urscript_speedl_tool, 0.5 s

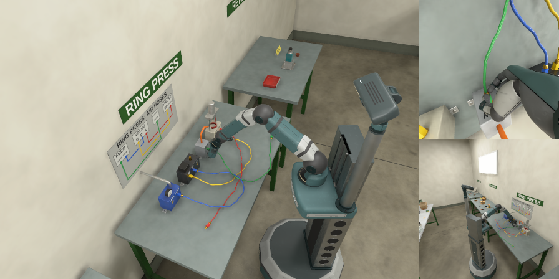R -96 1420 1371, -30 54 79, -28 74 -61, 1, tips 20 34 107, 19 56 107, 7 45 63. Base. Camera 1473, -5 70 72, 100 7 0

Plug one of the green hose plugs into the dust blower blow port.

speedl(in_tool([0.013, 0.005, -0.008, 0.00, 0.00, 0.00]), a=5)
rq_move(255)
set_thumb([0.000, 0.000, 0.000])
set_index([0.000, 0.000, 0.000])
set_middle([0.000, 0.000, 0.000])
set_base([0.000, 0.000, 0.000])
